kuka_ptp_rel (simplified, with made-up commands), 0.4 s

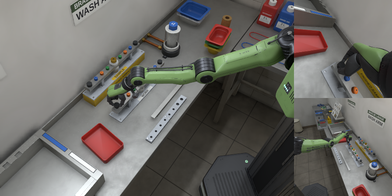R joints 57 9 32 -52 8, 752 -268 89, 0 0 -100, 97 -23 0, 12, tips 17 28 124, 16 65 125, 6 45 63, -11 43 55. Torso joints 776. Base. Camera 736 567 1183, -10 -61 -79, -99 14 1

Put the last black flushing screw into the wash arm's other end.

PTP_REL {A1 0.11, A2 -0.10, A3 -1.28, A4 1.17, A5 0.02}
GRIP(0.0)
